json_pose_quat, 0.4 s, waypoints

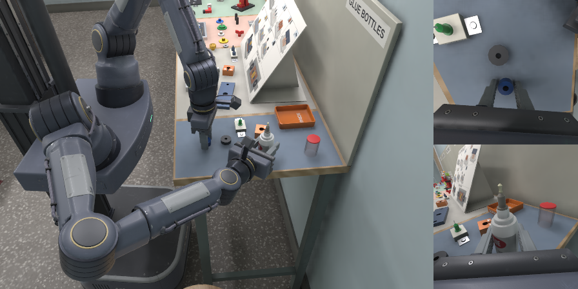R 553 -100 42, 49 85 -17, 87 -50 0, 40. L 377 -67 13, 0 0 -100, -14 -99 0, 33. Base. Camera 486 -771 681, -8 72 -69, 100 8 -3
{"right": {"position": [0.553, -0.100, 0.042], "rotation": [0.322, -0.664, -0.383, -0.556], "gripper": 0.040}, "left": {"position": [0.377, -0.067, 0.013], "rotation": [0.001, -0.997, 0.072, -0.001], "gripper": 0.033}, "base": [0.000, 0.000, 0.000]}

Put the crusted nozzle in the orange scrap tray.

{"right": {"gripper": 0.032}, "left": {"position": [0.377, -0.067, 0.026], "rotation": [0.000, -0.997, 0.076, -0.005], "gripper": 0.042}}
